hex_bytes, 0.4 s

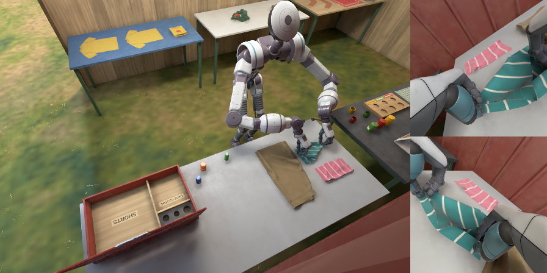R 733 1350 932, 0 100 0, 57 0 -82, 4, tips 22 48 151, 30 71 153, 6 74 153. L 931 1350 1019, 1 100 -2, -45 3 89, 6, tips 22 -48 152, 30 -72 154, 6 -77 154. Base. Camera 1369, 0 78 62, 100 0 0

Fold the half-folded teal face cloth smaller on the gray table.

800800800800800800FFF8138B57D48007987E28007CA7F48028017F8800800800FFF81673D7C37FF8757D080084B7EC800800800
